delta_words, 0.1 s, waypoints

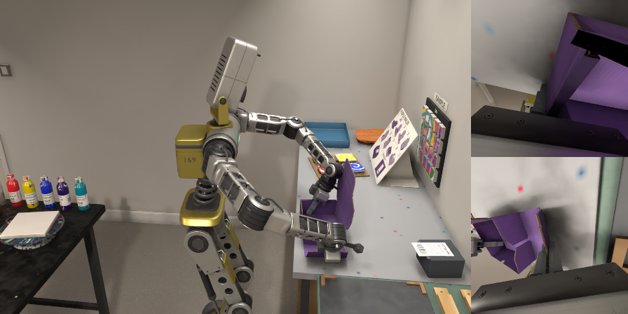R 299 924 1240, 5 80 60, -6 60 -80, 2. L 287 941 1569, -44 90 4, -9 0 -100, 12. Base. Camera 961, -1 40 92, 100 3 0

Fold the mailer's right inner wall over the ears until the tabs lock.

R right 1 up 3 away 2 tipnear 2 open 1 L left 5 down 10 away 2 tipleft 3 close 1 B500500500
